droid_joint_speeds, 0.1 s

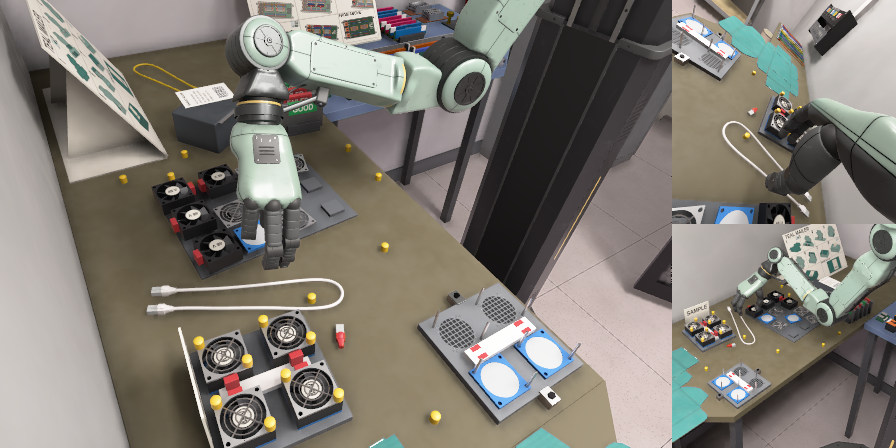R joints 15 23 88 38 -95 -76, 649 -22 108, 14 -2 -99, 39 92 4, 66, tips 19 13 149, 31 98 150, 8 99 150, -13 48 80. Torso joints 745. Base. Camera 889 398 594, -48 -55 -69, -79 61 5

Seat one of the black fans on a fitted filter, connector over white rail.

[0.23, 0.53, -0.90, 0.07, -0.22, -0.97, 0.43, 0.000, 0.000, 0.000, 0.000, 0.000, 0.000, 0.000, 0.000, 0.000, 0.000, 0.000, 0.000, 0.000, 0.000, 0.000, 0.00]
